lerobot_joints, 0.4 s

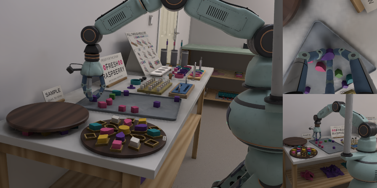R joints -19 55 61 -3 57 89, 597 217 36, -1 0 -100, 37 -93 0, 23, tips 0 -20 146, 16 9 147, -17 9 146. Torso joints 280. Base. Camera -58 1112 365, 41 -87 -27, -89 -44 5
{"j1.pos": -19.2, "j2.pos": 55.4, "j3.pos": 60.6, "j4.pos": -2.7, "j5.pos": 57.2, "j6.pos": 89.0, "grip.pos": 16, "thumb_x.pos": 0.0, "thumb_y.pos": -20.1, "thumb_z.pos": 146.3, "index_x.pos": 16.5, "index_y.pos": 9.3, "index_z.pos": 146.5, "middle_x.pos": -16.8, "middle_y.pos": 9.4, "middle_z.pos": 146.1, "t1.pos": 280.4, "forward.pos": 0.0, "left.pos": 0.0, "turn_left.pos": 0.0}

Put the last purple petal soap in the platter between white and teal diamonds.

{"j1.pos": -21.8, "j2.pos": 50.4, "j3.pos": 65.4, "j4.pos": -3.1, "j5.pos": 57.7, "j6.pos": 91.7, "grip.pos": 6, "thumb_x.pos": 0.0, "thumb_y.pos": -15.2, "thumb_z.pos": 144.4, "index_x.pos": 10.3, "index_y.pos": 6.1, "index_z.pos": 143.3, "middle_x.pos": -10.7, "middle_y.pos": 6.2, "middle_z.pos": 143.9, "t1.pos": 280.4, "forward.pos": -0.2, "left.pos": 0.0, "turn_left.pos": 0.0}
